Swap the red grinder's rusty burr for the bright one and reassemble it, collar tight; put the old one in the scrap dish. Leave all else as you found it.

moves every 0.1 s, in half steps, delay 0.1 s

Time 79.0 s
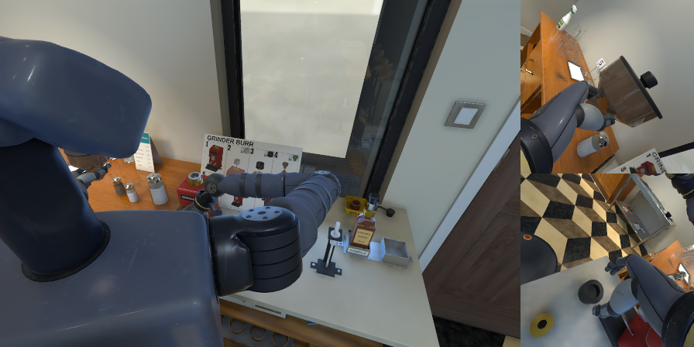C536 R445669387500600500404500471076t515501624i523592626m506592626r490540566l479539560e543607379 L378615416547504588588496453019t518462624i524420629m503437627r487387620l469389598e341641297

R502510498
hold
hold
hold
R500516500t500503501m500499500
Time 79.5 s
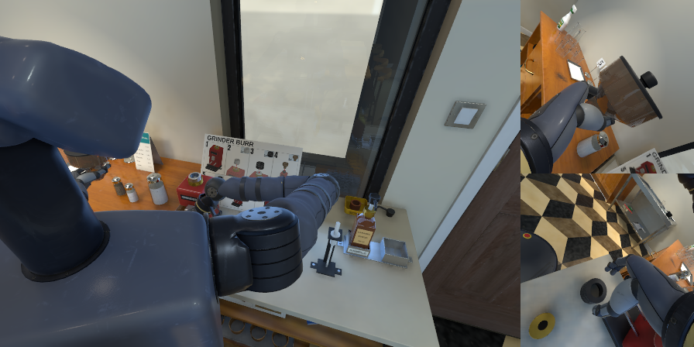C536 R445672387500600500404500471076t515501624i523592626m506592626r490540566l479539560e543608378 L378615416547504588588496453019t518462624i524420629m503437627r487387620l469389598e341641297

R502534500t500514500i500495500m500494499r500500498l500501498
R502542500t500503500i500500499m500499499r500499500l500501500
R502542500t501515499i500493500m500493499r500500498l500500499e493512497
R500536500t500494499i500501499m500502500r500500501l500500501
R500528500
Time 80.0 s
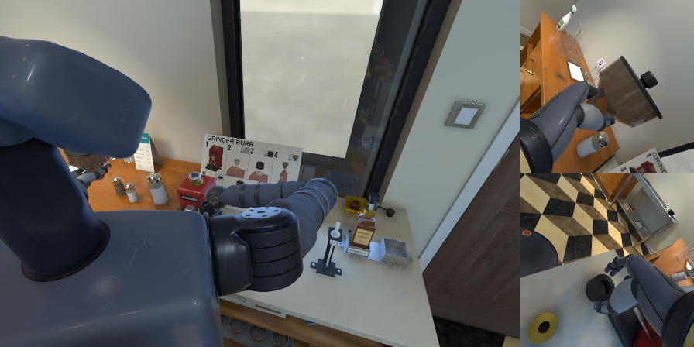C536 R445681387500600500404500471061t515512625i523588625m506587625r490540565l479539559e542611378 L378615416547504588588496453019t518462624i524420629m503437627r487387620l469389598e341641297

R500516500i500503500
R500506500t500496500
hold
hold
hold
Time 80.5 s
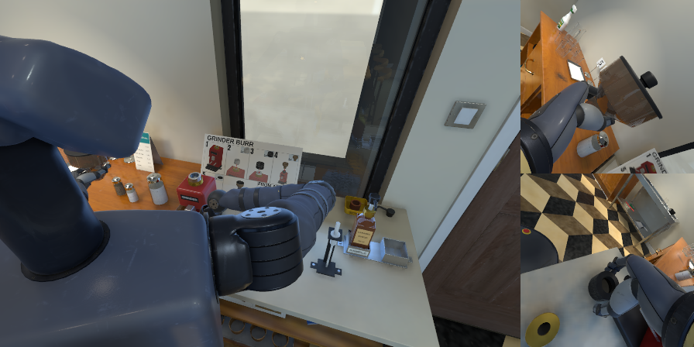C536 R445684387500600500404500471072t515504624i523590625m506590625r490540566l478539559e541613377 L378615416547504588588496453019t518462624i524420629m503437627r487387620l469389598e341641297

Rt500505500i500496500m500496500
Rt500513500i500488500m500488500
Rm500488500
Rt500512500i500489500m500488500
Rt500505500i500498500m500498500
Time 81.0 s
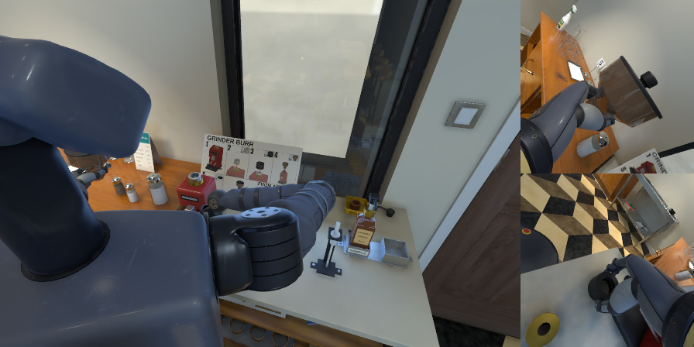C536 R445684387500600500404500471055t515511624i524581626m506581625r490540566l478539559e541613377 L378615416547504588588496453019t518462624i524420629m503437627r487387620l469389598e341641297

Rt501520497i499492499m500493498r500500498l501500498
Rt502534493i499486498m500487496r500500497
Rt503538490i499483497m500483495l501500497
R500496498t503538490i498480497m500480495r500500497
R500478498i498479496r500500497l501500498
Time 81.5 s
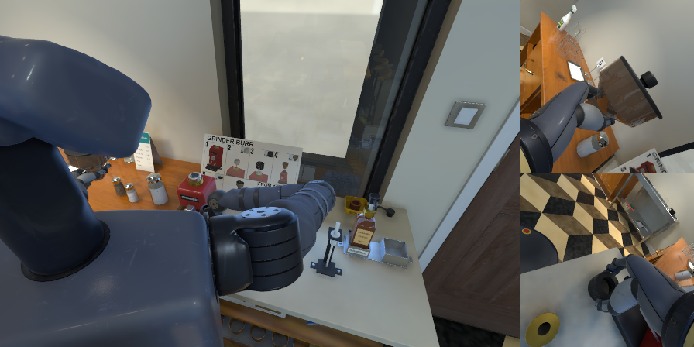C536 R445684387500600500404500471052t515514624i524581625m506581625r490540563l479540557e541613377 L378615416547504588588496453019t518462624i524420629m503437627r487387620l469389598e341641297

R500454500500494500500l500500498
R500430502500484500500r500500497l500500498
R501412504500476500500
R499402506500472500500t504539489r500501497l500501498
R500402510500470500500e487454524
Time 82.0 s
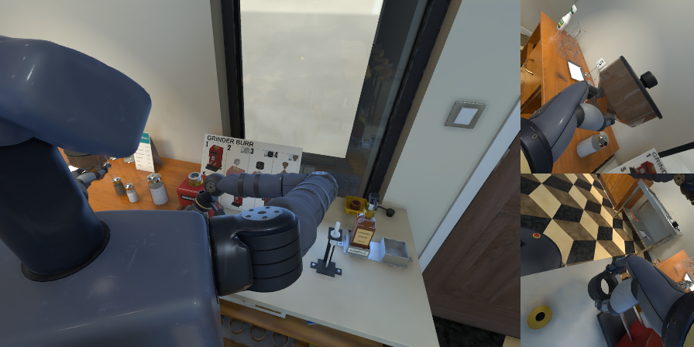C536 R445667387500600501409500458052t515513625i524580625m507580625r490540559l479540554e541607379 L378615416547504588588496453019t518462624i524420629m503437627r487387620l469389598e341641297

R499400515500468500500
R499400521498468498500r500501498l500501498
R498404527498468498500
R498408535500468500500
R497412548500470500500r499502499
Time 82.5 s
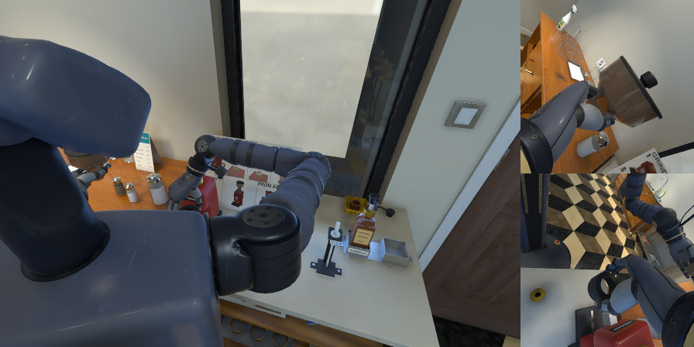C536 R445640393499600500426500433052t515513625i524580625m507580625r490541556l478541551e536596386 L378615416547504588588496453019t518462624i524420629m503437627r487387620l469389598e341641297

R497420560500470498500e443454528
R496434573500468498500e434456525
R495446583500468500500e425466521
R494464592500470500500e416468517
R495484594502470498500
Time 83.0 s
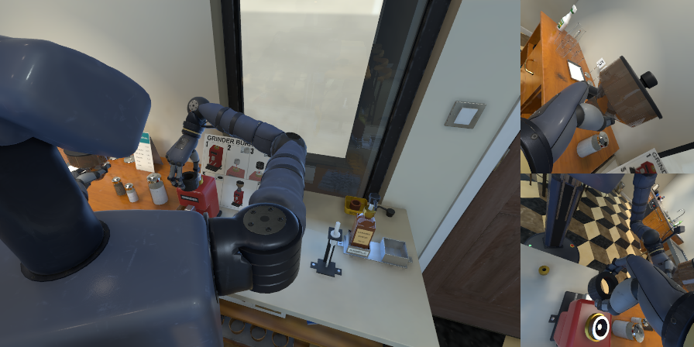C536 R444621412499600499449499414052t515513625i524580625m507580625r490543556l478541551e521586392 L378615416547504588588496453019t518462624i524420629m503437627r487387620l469389598e341641297

R496502581502474498500
R496516563502480498500
R500526537502488498500
R501528514504494499500
R503520503
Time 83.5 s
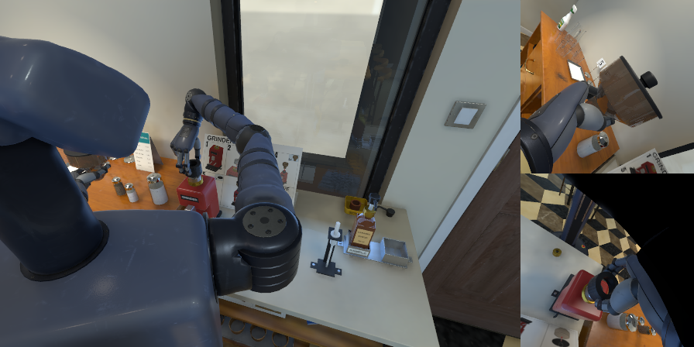C536 R444624429500600499466499406052t515513625i524580625m507580625r490543556l478541551e498581394 L377615416547504588588496453019t518462624i524420629m503437627r487387620l469389598e341641297

R502508502502498500500
R500502500
hold
hold
hold
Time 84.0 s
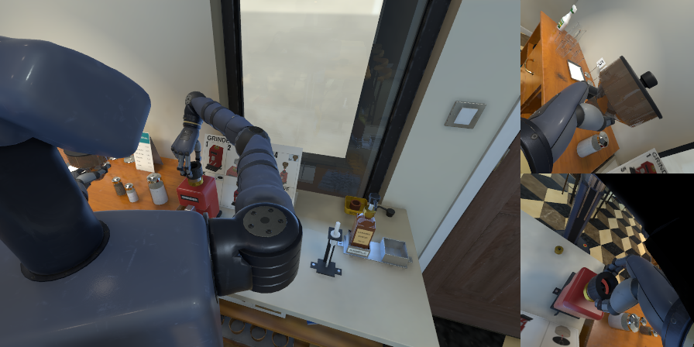C536 R444625429500600500467500406052t515513625i524580625m507580625r490543556l478541551e497582394 L378615416547504588588496453019t518462624i524420629m503437627r487387620l469389598e341641297

hold
hold
R500502500
R498504500
R498508500
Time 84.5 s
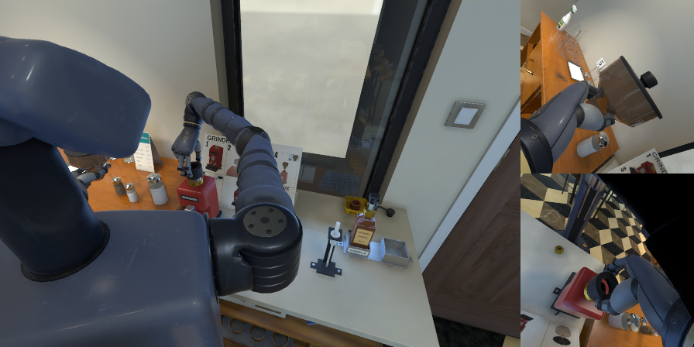C536 R444626429500600500467500406052t515513625i524580625m507580625r490543556l478541551e497582394 L378615416547504588588496453019t518462624i524420629m503437627r487387620l469389598e341641297

R500510500
R500510500
R500510500
R500510498
R500510498
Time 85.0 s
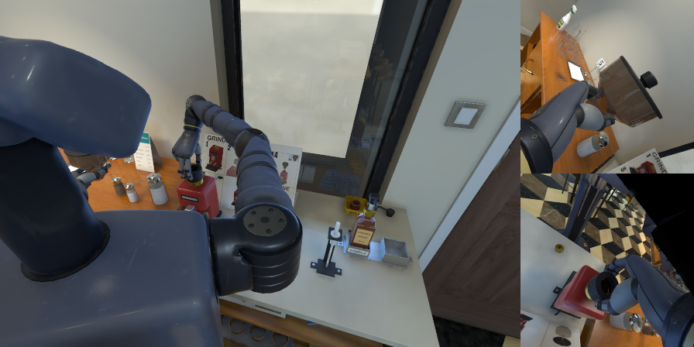C536 R444629429500600500467500406052t515513625i524580625m507580625r490543556l478541551e497584394 L378615416547504588588496453019t518462624i524420629m503437627r487387620l469389598e341641297

R502510500
R502510500
R500508500
hold
hold
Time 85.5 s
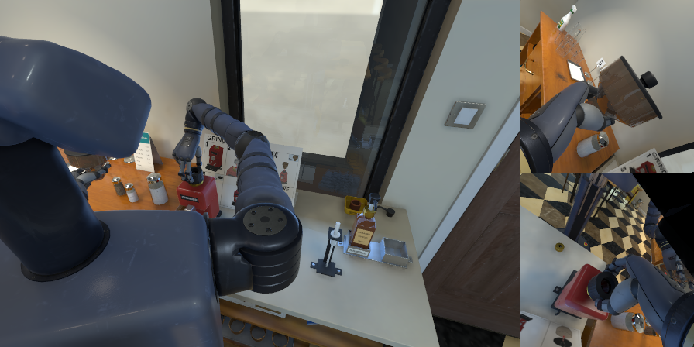C536 R444631429500600500467500406052t516513625i524580625m507580625r490543556l478541551e497585394 L378615416547504588588496453019t518462624i524420629m503437627r487387620l469389598e341641297

R500502500498508500500
R500502500498544500500e554504502
R500502500500580500500
R502502500500596500500
R502502500498600502500
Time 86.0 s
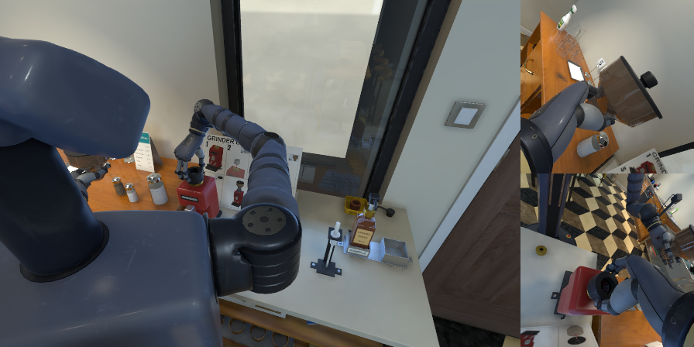C536 R444631429501600501433501426052t516513625i524580625m507580625r490543556l478541551e507586394 L378615416547504588588496453019t518462624i524420629m503437627r487387620l469389598e341641297

R502502500498602502500e606508480
R500502500500602502500
R500502498500596502500
R500502498500590502500
R500502500500586502500e538472487
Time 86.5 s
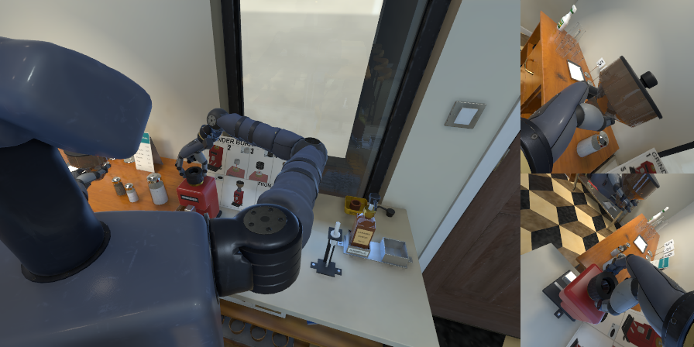C536 R444631429501600500400501509052t515513625i524580625m507580625r490543556l478541551e533587389 L378615416547504588588496453019t518462624i524420629m503437627r487387620l469389598e341641297

R500502498500582502500
R500502498500582502500e504488499
R500502500500584500500 Le500498500
R498502500500586500500e476502510
R498502500500592500500 Le502496498
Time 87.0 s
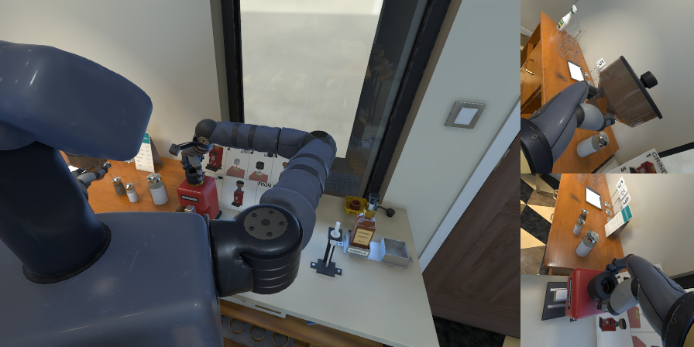C536 R444631429501600500437501578052t515513625i524580625m507580625r490543556l478541551e538582387 L378614416547504588588496453019t518462624i524420629m503437627r487387620l469389598e340642298

R498502500500598500500e441502522
R498502500500600500500
R498502500502600498500
R498502500502600498500t506539489i498481497e406506518
R498502500500602498500e407482513
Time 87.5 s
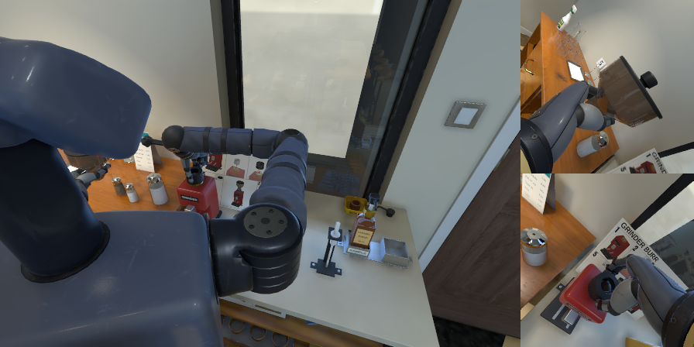C536 R444631429499600500524500597052t515513625i524580625m507580625r490543556l478541551e521583392 L378615416547504588588496453019t518462624i524420629m503437627r487387620l469389598e341641297

R500502500500602498500e405454507 Le498502502
R498502500500600498500e410442500
R498502502500600498500e406438493
R500502502500596498500e415446487
R500502502500564498500
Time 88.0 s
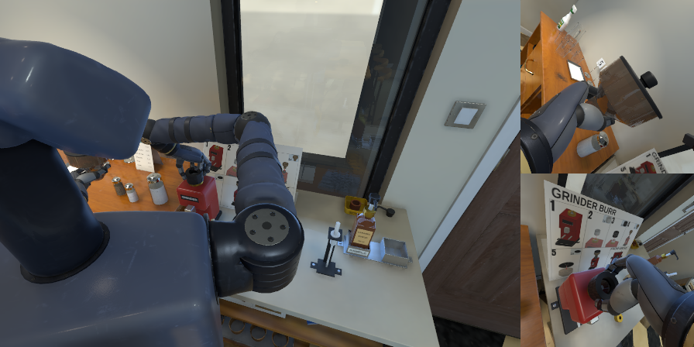C536 R444631429500600500593500538052t516513625i524580625m507580625r490543556l478541551e497572394 L378615416547504588588496453019t518462624i524420629m503437627r487387620l469389598e341641297

Re479494497
R500500502498504500500
hold
R500500500500500500500
hold
